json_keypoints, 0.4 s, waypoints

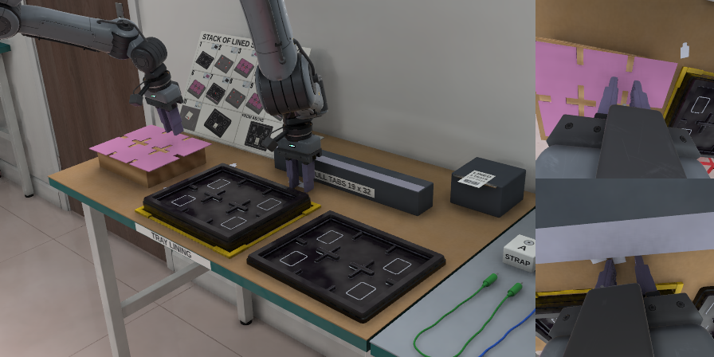R 356 -61 12, 1 -1 -100, 11 -99 1, 33. L 267 301 102, 21 0 -98, 0 -100 0, 24. Base. Camera -727 -1087 732, 62 66 -42, 70 -71 -7
{"right": {"points": [355.0, -60.0, 132.3, 352.9, -35.3, 12.0, 358.7, -87.6, 12.7]}, "left": {"points": [242.4, 300.6, 219.8, 267.4, 278.7, 102.5, 267.5, 322.4, 102.4]}, "base": [0.0, 0.0, 0.000]}

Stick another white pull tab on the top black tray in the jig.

{"right": {"points": [355.8, -66.8, 128.2, 354.0, -45.4, 7.4, 359.7, -96.7, 9.2]}, "left": {"points": [242.5, 299.7, 219.6, 267.6, 277.6, 102.3, 267.6, 321.4, 102.3]}}
